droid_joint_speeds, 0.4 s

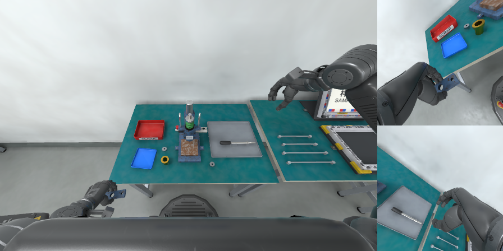R joints 50 69 -29 118 65 -86 36, 442 -344 1108, 0 0 -100, 100 1 0, 40, tips 15 19 125, 24 74 126, 6 75 125, -10 40 66, -21 39 60. L joints -62 90 -16 137 -30 -55 115, 167 338 811, 0 0 -100, -99 -11 0, 26, tips 15 -26 124, 20 -67 125, 4 -67 125, -12 -66 122, -27 -63 109. Torso joints 360. Base. Head 0 52. Camera 69 0 1444, 61 0 -79, 0 -100 0

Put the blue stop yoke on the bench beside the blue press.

[-0.01, 0.00, 0.00, 0.00, -0.01, 0.01, 0.00, 0.58, 0.000, 0.000, 0.000, 0.000, 0.000, 0.000, 0.000, 0.000, 0.000, 0.000, 0.000, 0.000, 0.000, 0.000, 0.000, 1.47, -0.69, -0.48, 0.04, 1.16, -0.07, -1.53, 0.89, 0.000, 0.000, 0.000, 0.000, 0.000, 0.000, 0.000, 0.000, 0.000, 0.000, 0.000, 0.000, 0.000, 0.000, 0.000, 0.004, 0.000, 0.000, 0.000, 0.00, 0.00]
